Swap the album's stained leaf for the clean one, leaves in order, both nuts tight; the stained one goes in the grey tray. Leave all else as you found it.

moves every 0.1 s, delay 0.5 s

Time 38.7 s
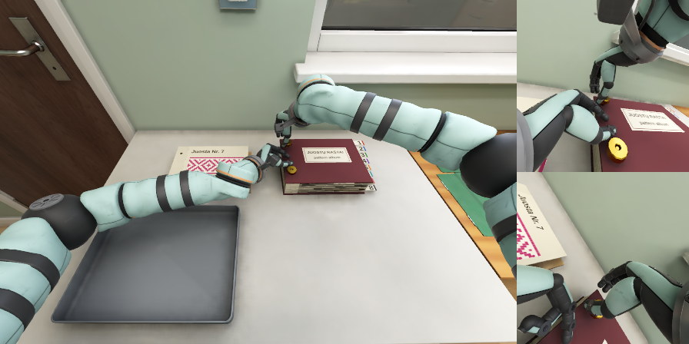C550 R519598359500600500470500595033t520517605i517563605m504563605e584551290 L520601341585549520522501403004t515473604i514448605m505463561e420578282 E498531

Rt500503500
hold
hold
hold
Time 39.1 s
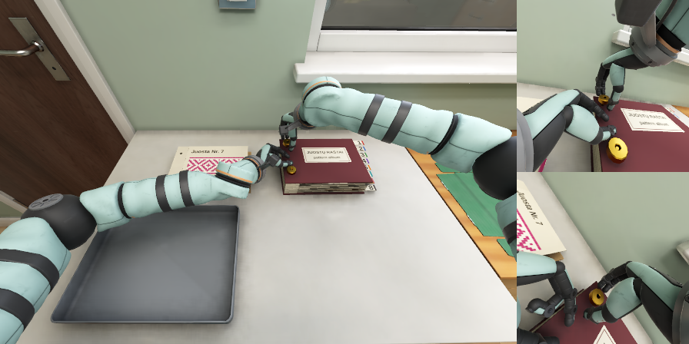C550 R521598357500600500472500596039t513511605i517563605m504563605e587551289 L520601341584550520523501403004t515473604i514448605m505463561e420578282 E498531

R499499499
hold
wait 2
R500500504
R500500508
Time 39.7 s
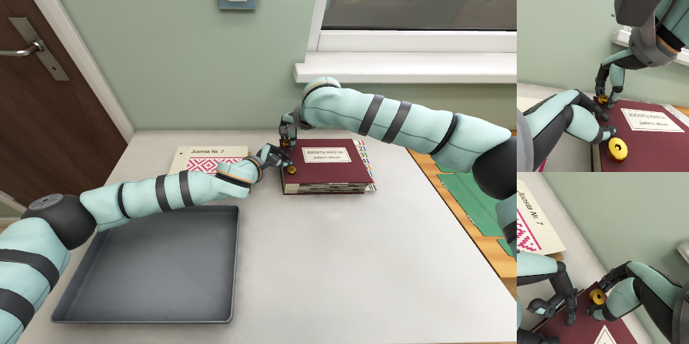C550 R521598357500600500472500596034t513516605i517563605m504563605e587551289 L520601341584550520522501403004t515473604i514448605m505463561e420578282 E498531

R503500508
R507499508
R506499510t499505499
R502499512t499507499
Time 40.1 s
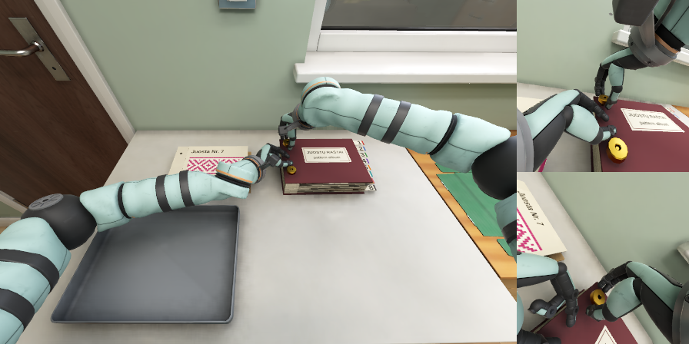C550 R521598357500600500472500596034t513516605i517563605m504563605e587551289 L520601341584550520522501403004t515473604i514448605m505463561e420578282 E498531

R497499511t500509499
R493499510t502510499
R490499507t505510500
R488499502t506508500
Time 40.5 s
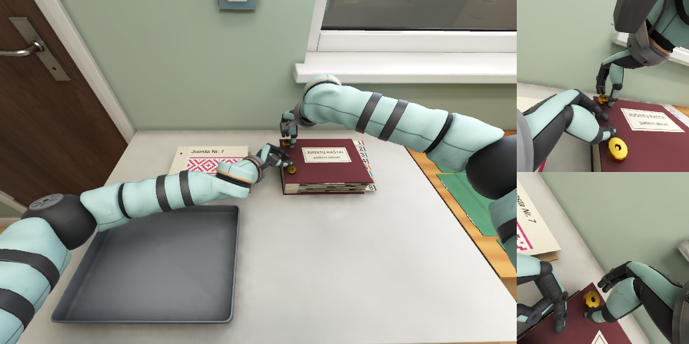C550 R522598361500600500472500596040t513510605i517563605m504563605e585551289 L520601341584550520523501403004t515472604i514448605m505463561e420578282 E498531

R489499497t506503500
R492499493t504499500
R496499490t503497500
R500499488t501496501
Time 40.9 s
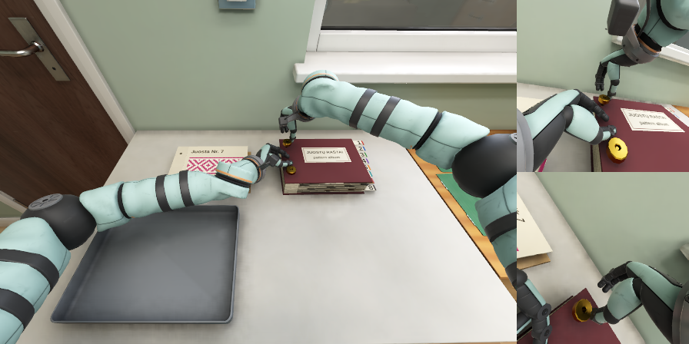C550 R521598365500600500472500596034t508516604i517563605m504563605e581552290 L520601341584550520523501403004t515473604i514448605m505463561e420578282 E498531

R504499488t499495501
R507500489t497493501
R510500493t495493501
R511500496t494495500
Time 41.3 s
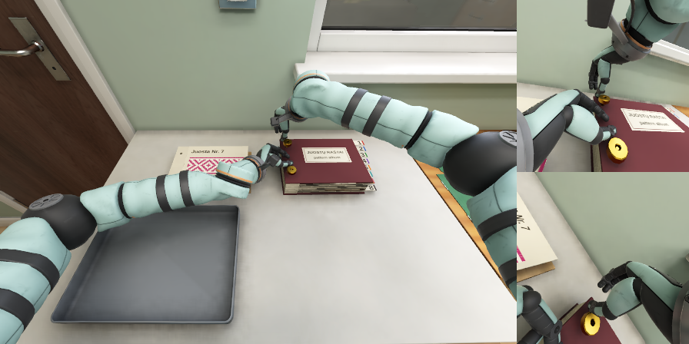C550 R517598364500600500472500596028t515522604i517563605m504563605e579552291 L520601341585550520522501403004t515473604i514448605m505463561e420578282 E498531

R509499495t493498500
R505499493
R502499495t498502500
Rt501502500
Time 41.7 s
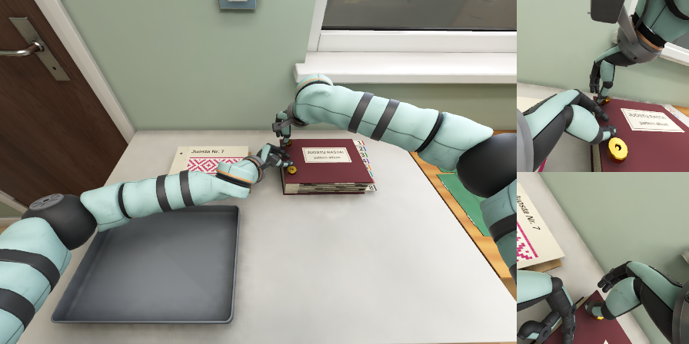C550 R518598359500600500472500596033t518517604i517563605m504563605e583551290 L520601341585549520522501403004t515473604i514448605m505463561e420578282 E498531

hold
hold
R499499499t501506500i500495500m500495500
hold
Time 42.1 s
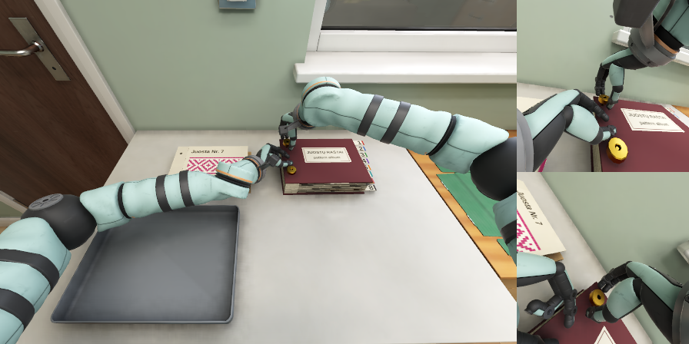C550 R521598357500600500472500596036t511514605i517563605m504563605e587551289 L520601341585550520522501403004t515473604i514448605m505463561e420578282 E498531

Ri500495500m500495500
R500499499500499501500t500505500i500495500m500495500
Rt500505500i500495500m500495500
R501499499499499500500t500500499i500495500m500495500
R500499500499497500500t500499500i500495500m500495500
R500499500500495500500t500505499i500498499m500499499
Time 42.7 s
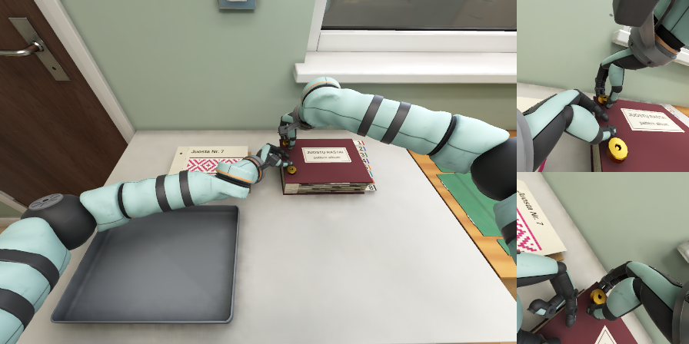C550 R521598357500600500472500596028t513519605i517559605m504559605e587551289 L520601341585550520522501403004t515473604i514448605m505463561e420578282 E498531

R501499499501491500500t501512498i500496499m500499499
R501499499500485500500t501518495i500494497m500498498
R500499499500477500500i500492497m500496498
R500499500500469500500t501515496i500491497m500495498
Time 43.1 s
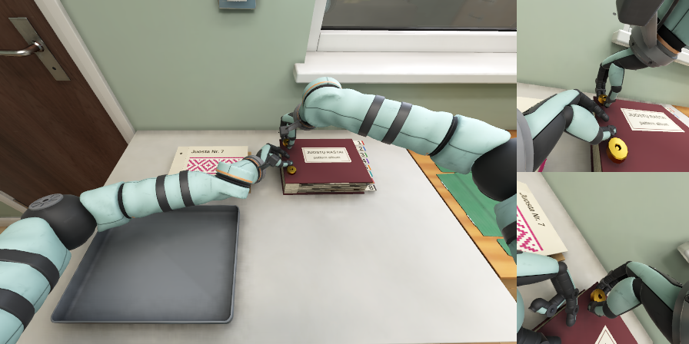C550 R521598357499600500471500596021t513521605i517555606m504554606e587551288 L520601341584550520522501403004t515473604i514448605m505463561e420578282 E498531

R501499500500462500500t501514496
R500498500500458500500
R500499500500460501500
R500499499500466501500
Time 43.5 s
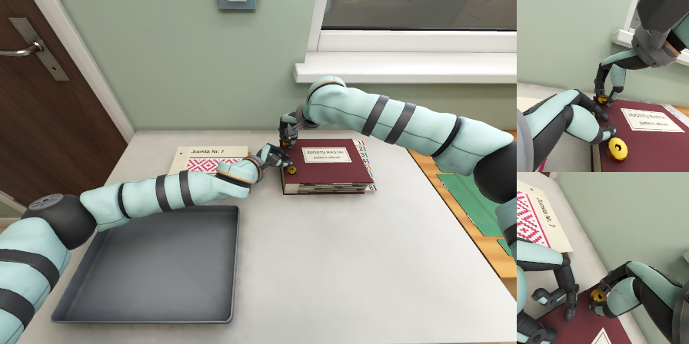C550 R521598356500600500457500590019t513523605i518554605m504554605e588552288 L520601341584550520522501403004t515473604i514448605m505463561e420578282 E498531

R499498499500480500500
R499496500500493500500
R500492500
R502490498500501500500
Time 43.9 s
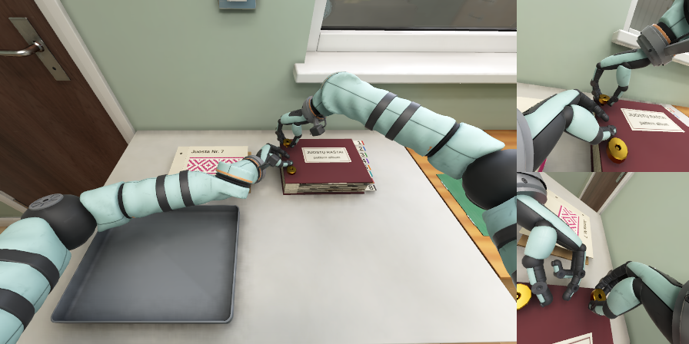C550 R521598356500600500416501554018t513523604i518553605m504553605e586557288 L520601341584550520523501403004t515473604i514448605m505463561e420578282 E498531

R514489486500505500500
R526489474500509500500e544493483
R531493465500509500500
R530498461499508500500
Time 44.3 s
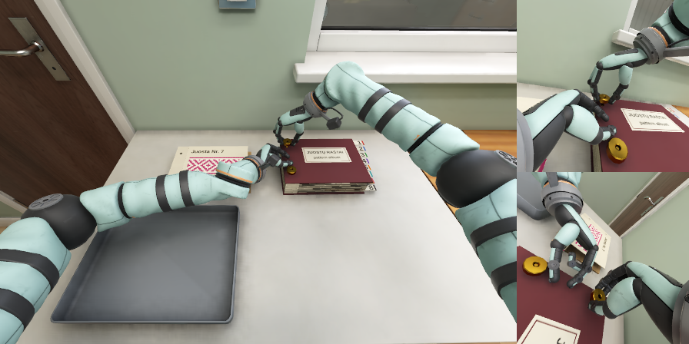C550 R521598356499600500403500524018t513523604i518553605m504553605e580559290 L520601341584550520523501403004t515473604i514448605m505463561e420578282 E498531

R528501460499508500500
R528501460499507500500
R528501460499507500500 L501504499
R528501460499507500500
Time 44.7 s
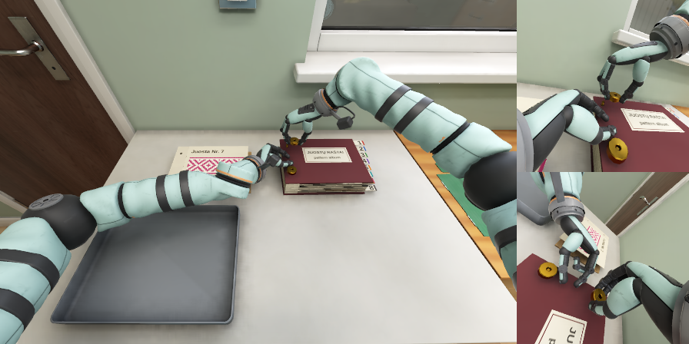C550 R527593351500600500405499531018t513523604i518553605m504553605e591556286 L520601341585549520522501403004t515473604i514448605m505463561e420578282 E498531

R529501459498507500500
R528502461498508500500
R523510468499508500500
R517520476499507500500
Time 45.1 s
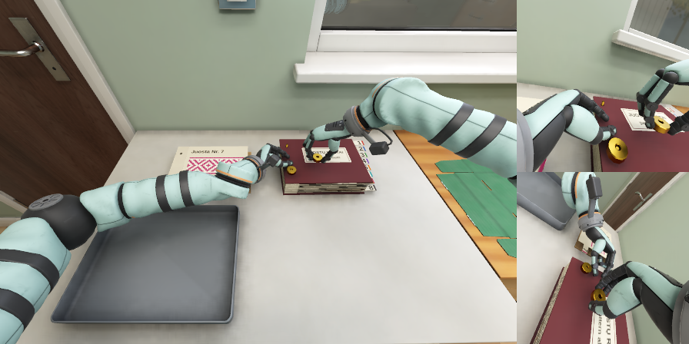C550 R539593334500600501409499542018t513523604i518553605m504553605e611554272 L520601341585550520522501403004t515473604i514448605m505463561e420578282 E498531

R509532487499507500500
R502539495499508500500
R500526498
hold
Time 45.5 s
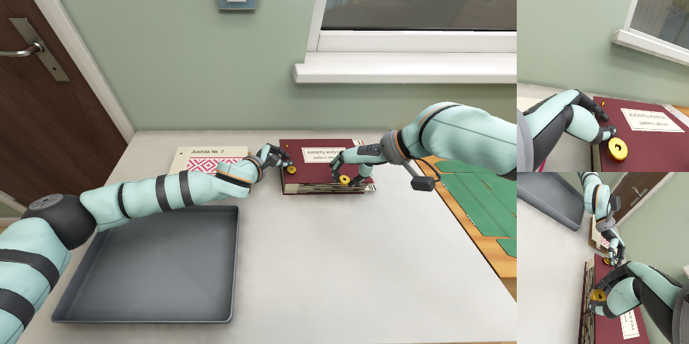C550 R552594316500600501415499552018t513523604i518553605m504553605e625547255 L520601341584550520522501403004t515473604i514448605m505463561e420578282 E498531

hold
R499499500
hold
R500500500
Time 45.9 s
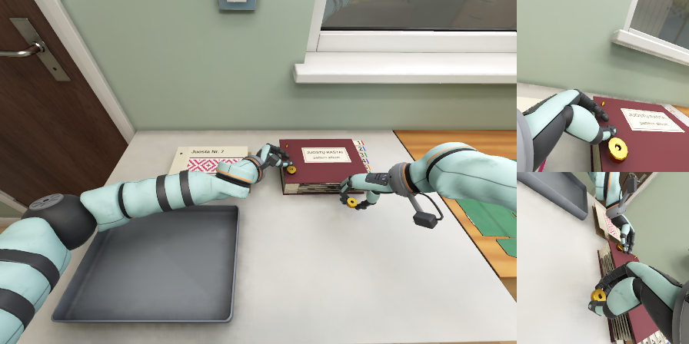C550 R556608310499600500421500562018t513523604i518553605m504553605e628548248 L520601341584550520523501403004t515473604i514448605m505463561e420578282 E498531

R500504499
R500509499
R500508500
R500505500
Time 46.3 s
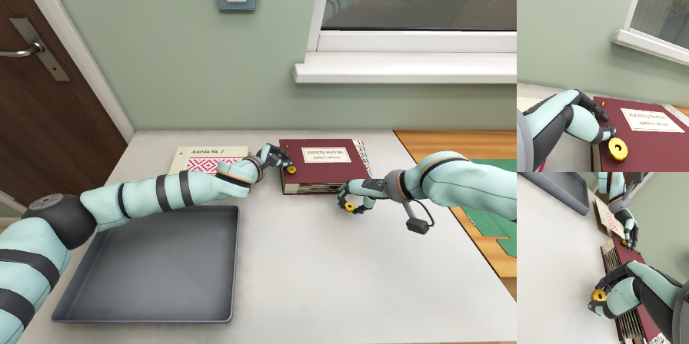C550 R556610310500600500422500562018t513523604i518553605m504553605e628549248 L520601341584550520523501403004t515473604i514449605m505463561e420578282 E498531

R500502499
hold
hold
Rt501511497i499493498m500497499
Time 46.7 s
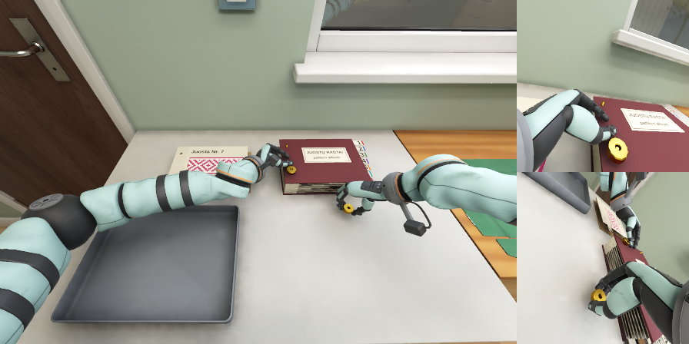C550 R556612310500600500422500562018t513523604i518553605m504553605e628550249 L520601341584550520523501403004t515473604i514449605m505463561e420578282 E498531

Rt500504499i500498499m500499499 L501503499
Rt500499500i500501500m500501500
Rt500498500i500501500m500501500 L501502499
Rt500498500i500502500m500502500
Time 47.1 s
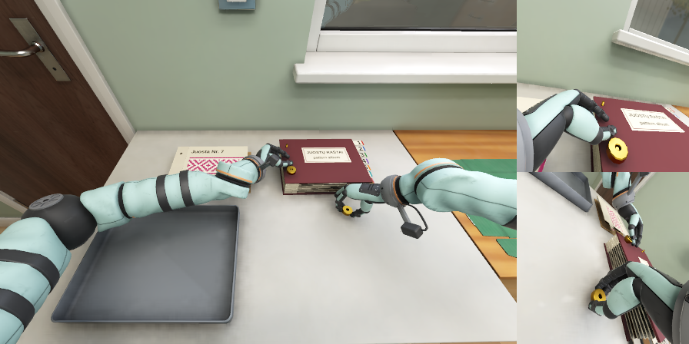C550 R556614310500600500422500562018t513523604i518553605m503554605e628551249 L520601341584550520523501403004t515473604i514449605m505463561e420578282 E498531

R500498500t500497500i500502500m500502500 L501501499
R499489500t500494500i500506500m500506500 L501497499
R499477499t500495500i500506500m500506500 L501494499499501500500
R499464499t500497500 L500493501500504500500
R497457500501502499500 L499494502500508500500
R488462505500507499500i499501500 L498496504500511500500t500501500i500499500m500500501
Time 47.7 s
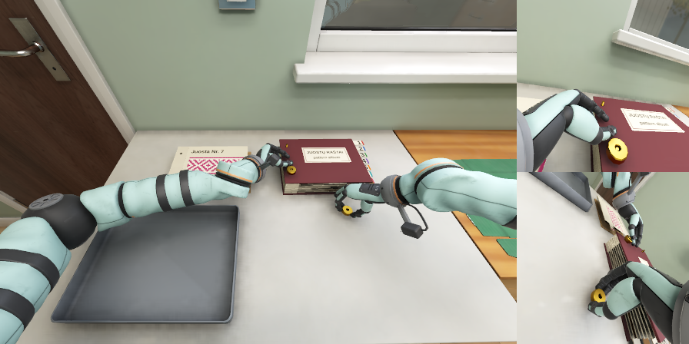C550 R556614310500600500422500562021t513521604i518555605m503555605e628551249 L520601341584550520523501403004t515473604i514449605m505463561e420578282 E498531

R479472512500513500500 L498498505500513500500
R469485520500520500500e483510536 L499500506499513500500m500501500
R461494525500525500500e474514547 L499499506499513500500
R457497527500528500500 L499499506500513500500m500500499
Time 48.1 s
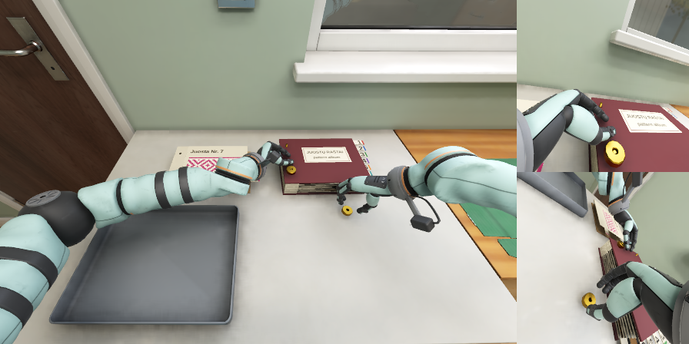C550 R556605309500600500422500562032t513516604i518561605m503561605e628546247 L520599341585550517520500402005t513473604i513448605m505463561e419575282 E498531

R456497526501529500500 L499498506500513500500
R458500524501528500500 L499498505500513500500
R463502521501526500500 L498498505500512500500
R474507514501517500500 L499500503500510500500
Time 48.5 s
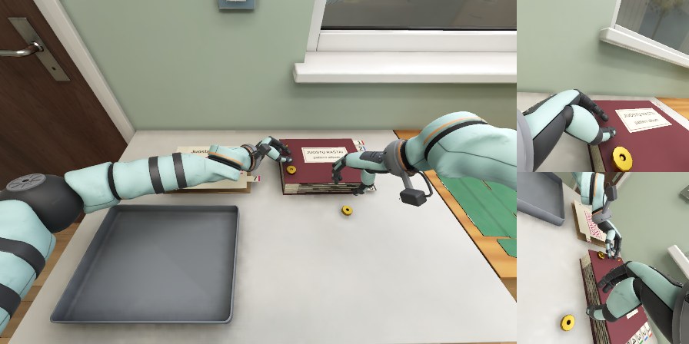C550 R548592315501600500436501576033t512516604i517562605m503562605e624545255 L521599343586550501501500400006t513474604i513447605m505463562e418567285 E498531

R485512508501507500500 L500502501500506501500
R493516503 L501506499500503501500
R498516500 L500507498
R500510499 L499505498t499500500
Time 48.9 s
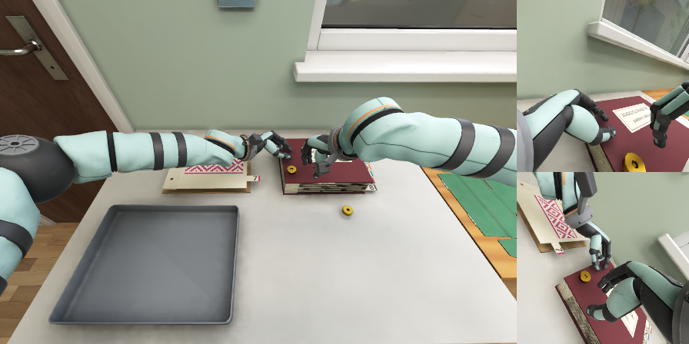C550 R530592326500600499473501596033t512516604i517562605m503562605e606549277 L521599346585550484481500402006t513474604i513447605m505463561e424551288 E498531

Li499500500
hold
hold
Rt500505500i500495500m500495500
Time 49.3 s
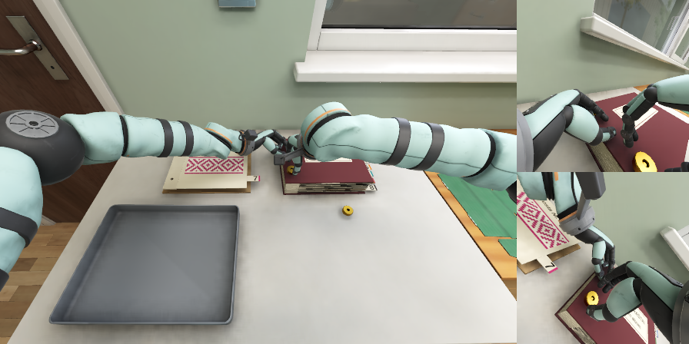C550 R522597331500600500489500599033t512516604i517562605m503562605e596552284 L521600347583550475471500404006t514474604i513447605m505463561e432545289 E498531

R499500499
Rt500505500
Rt500504500i500495500m500495500
Rt500504500i500495500m500495500
Rt501500500i500495500
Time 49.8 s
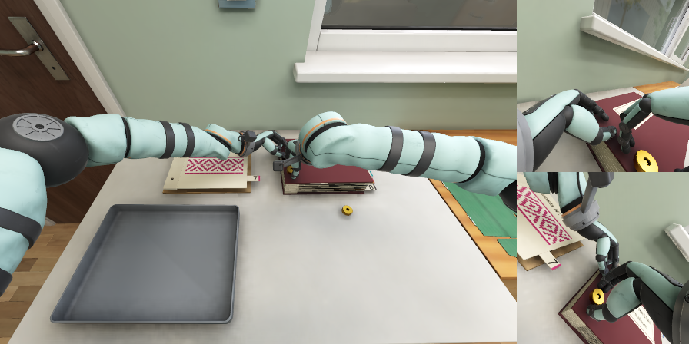C550 R522600332500600500489500599033t512516604i517562605m503562605e595554284 L520601348583550475471501404006t515474604i514447605m505463561e432546290 E498531

Ri500494500m500495500
R500500500500499500500i500494500m500495500
R500500499500498500500i500493500m500499500
R500500499500496500500t500501500i500492499m500501500
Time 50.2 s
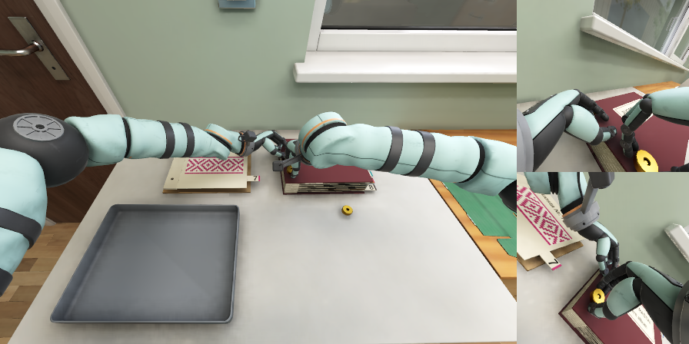C550 R522600332500600500489500599024t512520605i517558605m503556605e595554284 L520601348583550475471501404006t515474604i514447605m505463561e432546290 E498531

R500501499499492500500t500507499i500494498m500497499
R500501498499488500500t501519495i500487495m500493497
R500501498500483500500t502529490i499481492m501490496
R499500499500478500500t502530488i499478490m501490495
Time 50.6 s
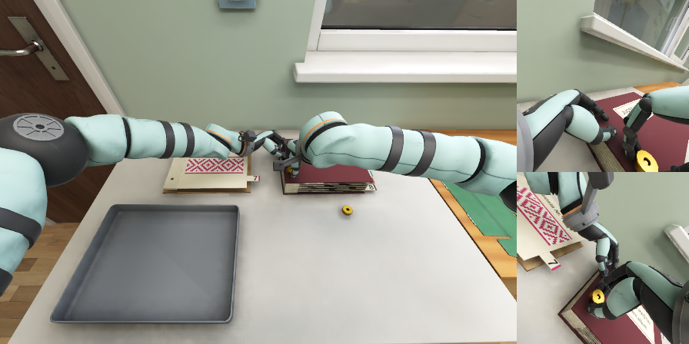C550 R522600332500600500488499599021t513519605i517554606m503551606e596554284 L520601348583550475471501404006t515474604i514448605m505463561e432546290 E498531

R499500499499473500500i499477490m501490496
R499500499499469500500
R500500498500465500500
R500500498500460500500
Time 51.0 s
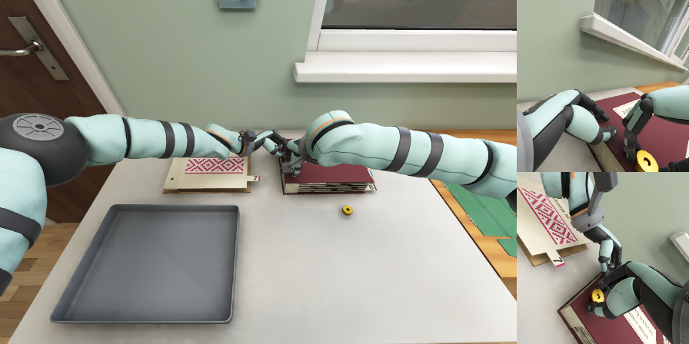C550 R522600332500600501474499597017t513521604i518553606m503550605e598555283 L520601348583550475471501404006t515474604i514448605m505463561e432546290 E498531

R500500499500457500500
R500500499500455500500
R500500499500454499500
R500500499500455499500
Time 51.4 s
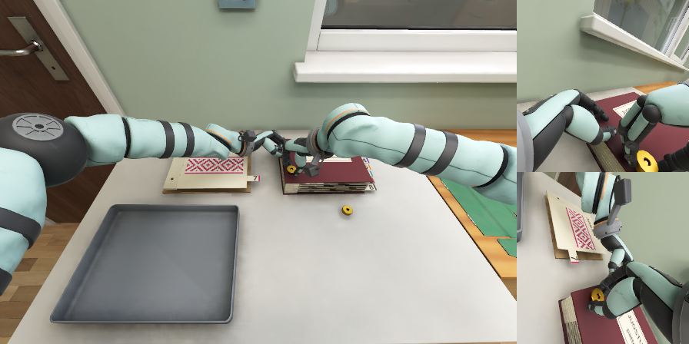C550 R521600332500600500436500577016t514522604i515553606m504550605e602556280 L520601347583550475471501404006t515474604i514448605m505463561e432546290 E498531

R500500499499457500500
R500500499499459500500
R501500499500464500500t499528489
R501500499501472499500
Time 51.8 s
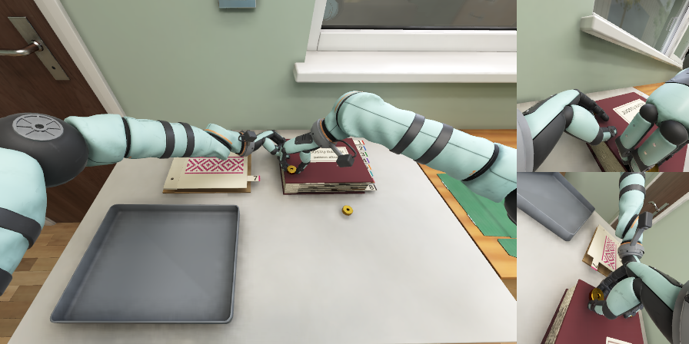C550 R521599332500600500402500521016t514523604i515553606m504550605e601559280 L520601347583550475471501404006t515474604i514448605m505463561e432546290 E498531

R501500500501484499500
R501500500
hold
hold
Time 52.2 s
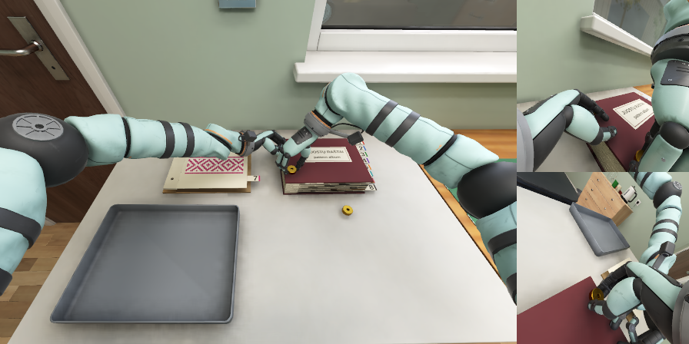C550 R521599331499600500409499458016t514523604i515553606m504550605e588562287 L520601347583550475471501404006t515474604i514448605m505463561e432546290 E498531

Rt499515496i501488496m500494498
Rt501500500i500499500m500499500
Rt500499500i500501500m500501500
Rt500499500i499502500m500502500
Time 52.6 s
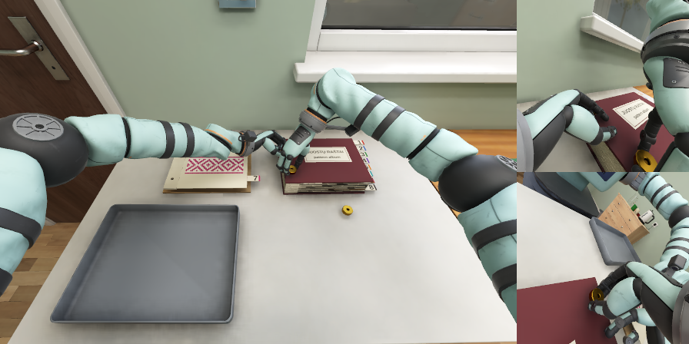C550 R521599331499600500419499441016t513523604i515553606m504550605e582561289 L520601347583550475471501404006t515474604i514447605m505463561e432546290 E498531

Rt500498500i499502500m500502500
Rt500497500i499502500m500502500
Rt499493500i500509499m500511499
Rt499495500i501510499m501513499
Rt499498500i502510499m500509499
Ri502507499m500502500
R499499499i503503499
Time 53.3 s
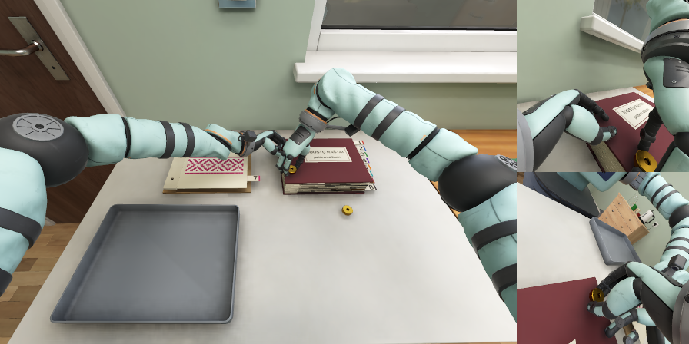C550 R521599331499600500419500441021t514520605i515556606m503553606e582561289 L520601347583550475471501404006t515474604i514448605m505463561e432546290 E498531

R497499497i501498500
R496499496i500496501
R496499497
R494499499
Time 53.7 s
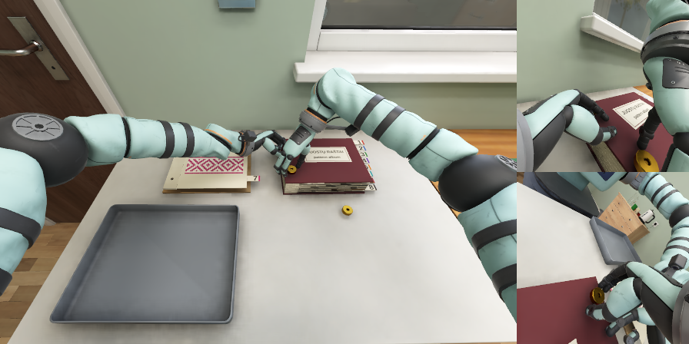C550 R521600331500600500419500441036t513515605i516564605m504564605e582561289 L520601347583550475471501404006t515474604i514448605m505463561e432546290 E498531

R492498501i500499500
R490498501499501500500t499503499
R488499499t498505499
R488499495500501500500t498507499
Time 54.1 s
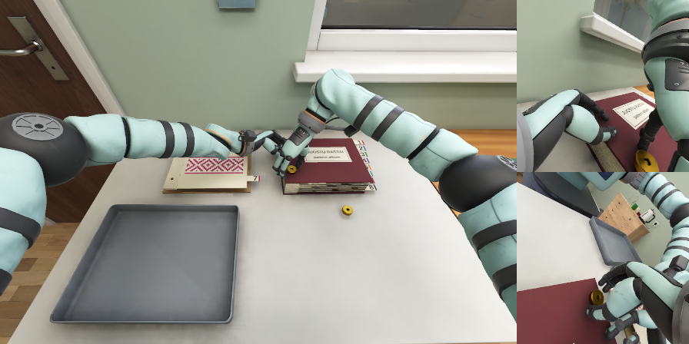C550 R521600330500600501419500441036t513515605i518565605m503563605e582561289 L520601347583550475471501404006t515474604i514448605m505463561e432546290 E498531

R489499491t500509499
R493499489500501500500t503510499
R498499488t506510500
R503499489500501500500t507507500
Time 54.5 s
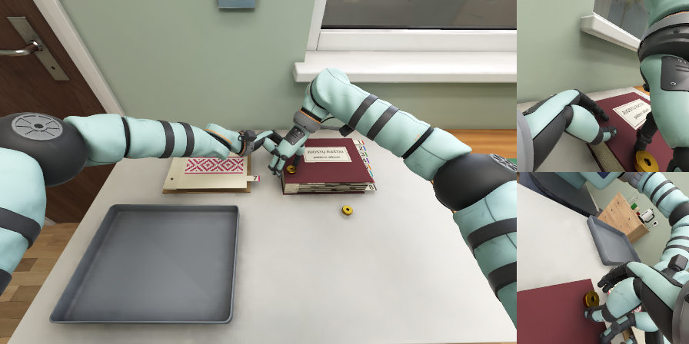C550 R518599331500600500419500442039t513511605i517563605m503563605e579561290 L520601347583550475471501404006t515474604i514448605m505463561e432545290 E498531

R508499492500502500500t508503500
R511500496t506499501
R512500500t505496501
R512500504500501500500t502493501
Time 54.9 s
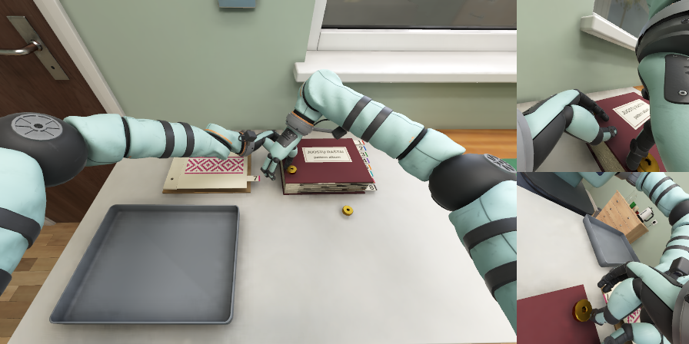C550 R513599328500600500418500443035t507515604i517563605m503563605e579561290 L520601347583550475471501404006t515474604i514448605m505463561e432545290 E498531

R510500508t500490502
R507500511500501500500t497488502
R503500512500501500500t494487502
R497500511500501500500t492489501
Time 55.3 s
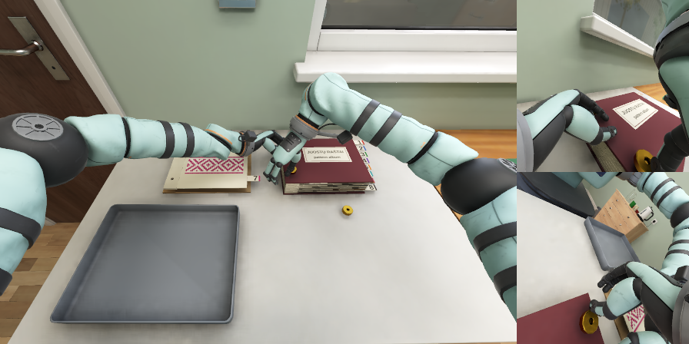C550 R516599325500600500417500444025t514525603i517563605m503563605e584562289 L520601347583550475471501404006t515474604i514448605m505463561e432546290 E498531

R492499508500501500500t491493500
R490498504500501500500t493498499
R489498500500501500500t496501499
R489499496t499504500
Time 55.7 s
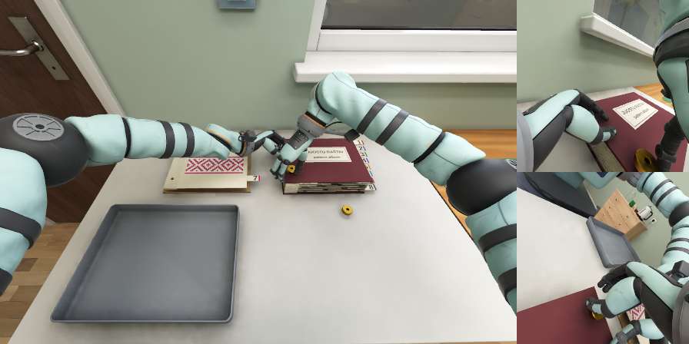C550 R520599328500600500417500445028t520522604i517563605m503563605e584562289 L520601348583550475471501404006t515474604i514447605m505463561e432546290 E498531

R491499492500501500500t501505500
R494499490t503506500
R498499488500501500500t506508500
R502499488t509509500
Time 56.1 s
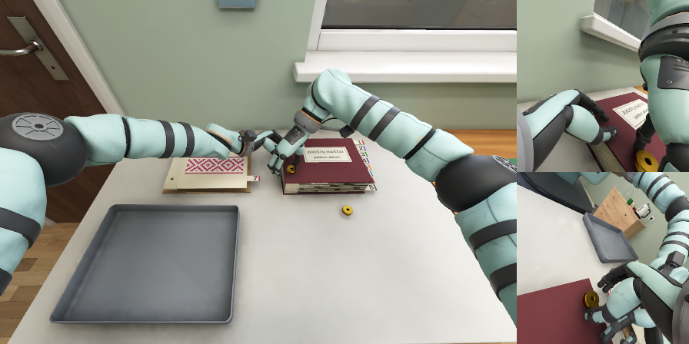C550 R517599331500600500416500446040t511510605i517563605m503563605e580561290 L520601347583550475471501404006t515474604i514448605m505463561e432546290 E498531

R507499491500502500500t511507500
R511499495t511502501
R514500499t509498501
R513501504500502500500t506494502
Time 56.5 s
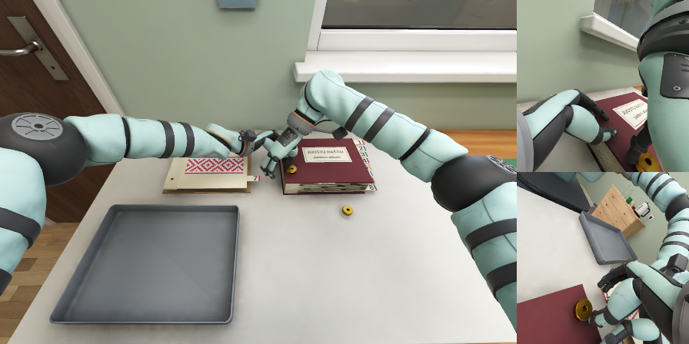C550 R513599328500600500415500447040t506510604i517563605m503563605e580561290 L520601347583550475471501404006t515474604i514448605m505463561e432545290 E498531

R511501508t503491502
R508501510t499488502
R504500511499501500500t496488501
R499500510t493490501
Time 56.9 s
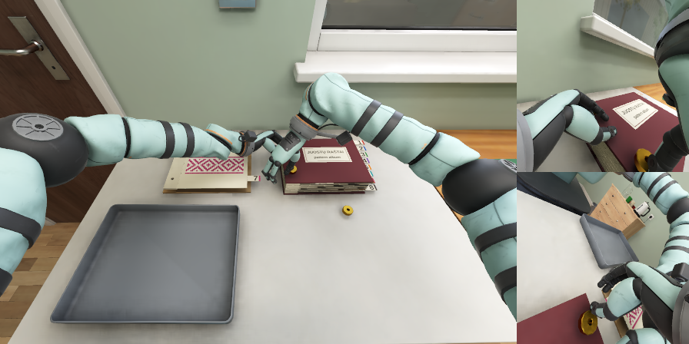C550 R516599325500600500414500449025t514525603i517563605m503563605e585562288 L521601347583550475471501404006t515474604i514448605m505463561e432546290 E498531

R494499508500501500500t492494500
R490499504t493498500
R489499501501501500500t494501499
R489498497t496504499
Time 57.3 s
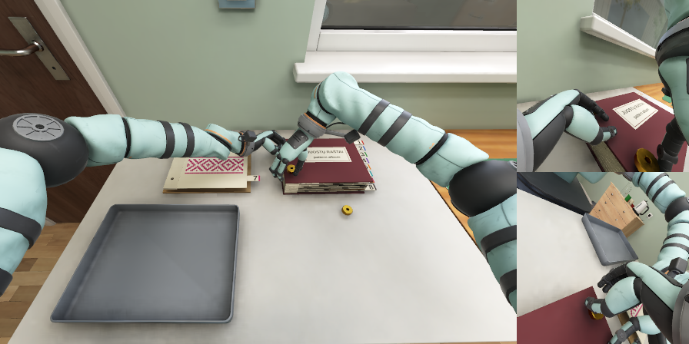C550 R519599328500600500413500450029t522521604i517563605m503563605e585562288 L520601348583550475471501404006t515474604i514448605m505463561e432546290 E498531

R490498493500501500500t498506499
R493499490t501507500
R497499488500501501500t504509500
R502499489t507509500
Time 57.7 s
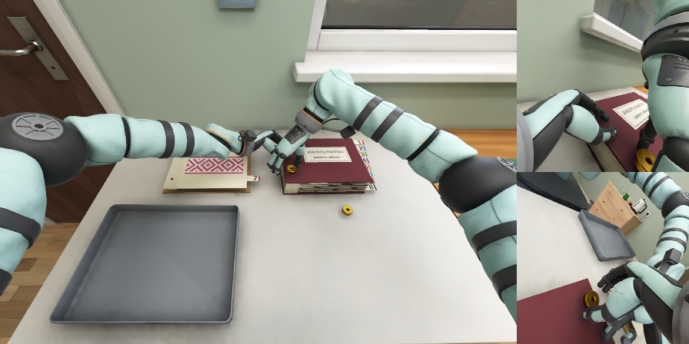C550 R517599331500600500413500451041t514509605i517563605m503563605e582561289 L520601347583550475471501404006t515474604i514448605m505463561e432545290 E498531

R506499490500502500500t510507500
R510500494t511503501
R513500499t510498501
R514501503499501500500t508494502
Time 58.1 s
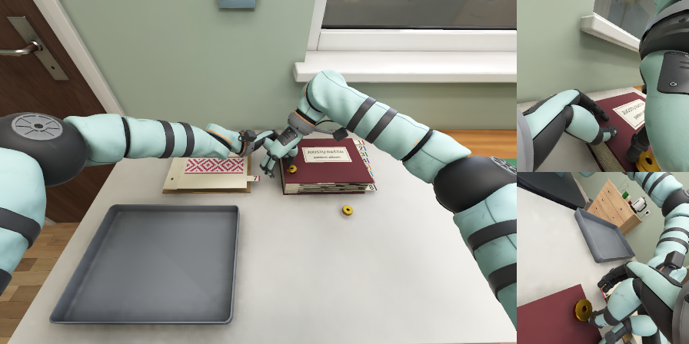C550 R513599329500600500412500452040t505510604i517563605m503563605e581562289 L520601347583550475471501404006t515474604i514448605m505463561e432545290 E498531

R513501507499502500500t504490502
R509501510t500487502
R505501511t496486502
R503501510t493488501
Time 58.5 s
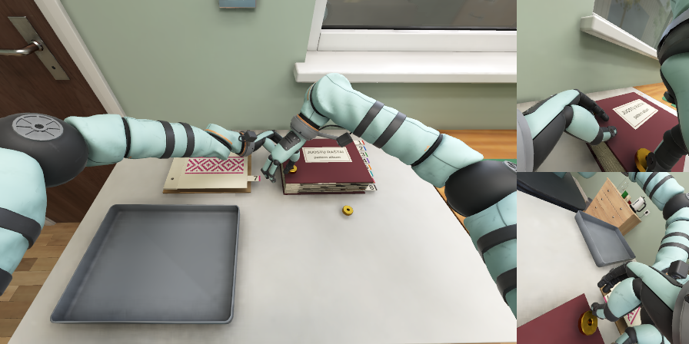C550 R515598325500600501411500454026t510524603i517563605m503563605e585562288 L521601347583550475471501404006t515474604i514448605m505463561e432546290 E498531

R505499507t492493500
R506498503t494500500
Rt497504500
Rt499505500
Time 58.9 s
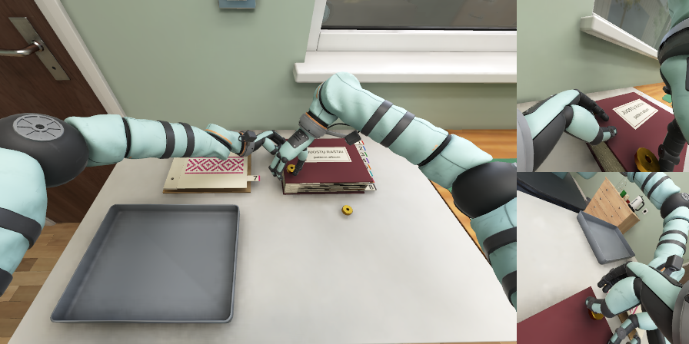C550 R519598328500600500411500455028t521522604i517563605m503563605e587562288 L520601348583550475471501404006t515474604i514448605m505463561e432546290 E498531

hold
hold
R497500498e498498501
R493500497
